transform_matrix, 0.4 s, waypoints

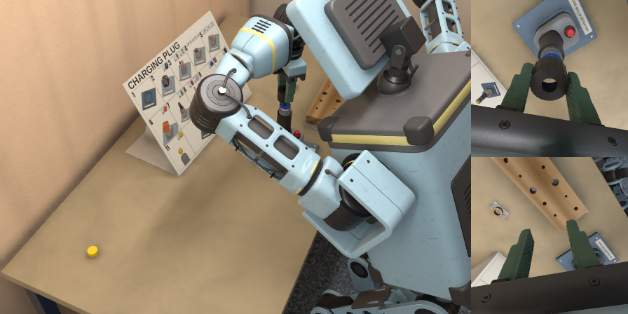R 395 -256 227, 0 -1 -100, -97 23 0, 40. L 396 1 226, 0 0 -100, -85 53 0, 39. Base. Camera -183 931 1091, 44 -55 -71, -78 -63 0
right matrix: -0.231 -0.973 -0.003 0.395 -0.973 0.231 -0.007 -0.256 0.007 0.002 -1.000 0.227; gripper: 0.040
left matrix: -0.526 -0.850 0.003 0.396 -0.850 0.526 0.001 0.001 -0.002 -0.003 -1.000 0.226; gripper: 0.039
base: 0.000 0.000 0.000

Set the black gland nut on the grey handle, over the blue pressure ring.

left matrix: -0.527 -0.850 0.003 0.394 -0.850 0.527 0.001 0.001 -0.002 -0.002 -1.000 0.207; gripper: 0.000
